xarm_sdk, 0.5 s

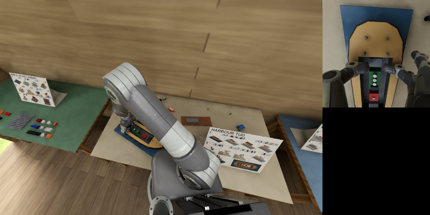R 444 347 66, 2 -1 -100, 77 -63 2, 30, tips 0 -28 158, 30 95 176, 0 25 161, -30 95 176. Base. Camera 12 148 926, 57 -7 -82, -12 -99 0
arm.set_servo_cartesian([444.4, 347.2, 66.4, 178.8, 0.0, 50.8])
arm.set_gripper_position(168)
arm.move_thumb(0.0, -28.0, 157.5)
arm.move_index(30.3, 94.6, 176.1)
arm.move_middle(0.0, 25.4, 160.8)
arm.move_ring(-30.3, 95.4, 176.2)
base.move(0.0, 0.0, 0.0)

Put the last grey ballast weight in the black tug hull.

arm.set_servo_cartesian([443.3, 347.6, 81.9, 178.7, 0.0, 50.8])
arm.set_gripper_position(212)
arm.move_thumb(0.0, -32.3, 158.7)
arm.move_index(30.3, 107.1, 169.7)
arm.move_middle(0.0, 27.8, 160.8)
arm.move_ring(-30.3, 107.4, 170.2)
